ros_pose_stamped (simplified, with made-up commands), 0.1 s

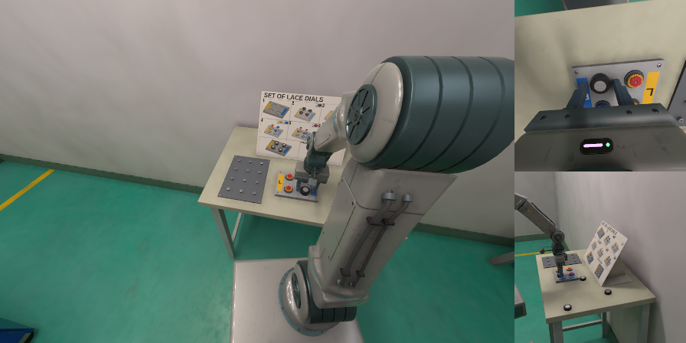R 397 -60 34, 0 -1 -100, 24 97 -1, 50. Base. Camera 2 147 582, 67 -3 -74, -4 -100 0
pose: {position: {x: 0.3972, y: -0.0601, z: 0.0337}, orientation: {x: 0.119, y: 0.993, z: -0.003, w: 0.000}}
gripper: {position: 0.0496}
base: {forward: 0.0000, left: 0.0000, turn_left: 0.000}

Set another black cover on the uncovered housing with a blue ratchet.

pose: {position: {x: 0.3972, y: -0.0601, z: 0.0367}, orientation: {x: 0.119, y: 0.993, z: -0.003, w: 0.000}}
